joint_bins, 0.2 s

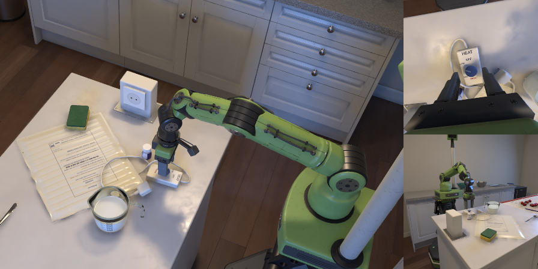R joints -13 65 -34 67 -45 43 28, 528 26 71, -1 0 -100, -5 100 0, 52. Torso joints 334. Camera 206 953 1368, 15 -64 -75, -93 -35 11

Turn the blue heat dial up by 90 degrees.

128 133 129 127 131 123 127 141 128
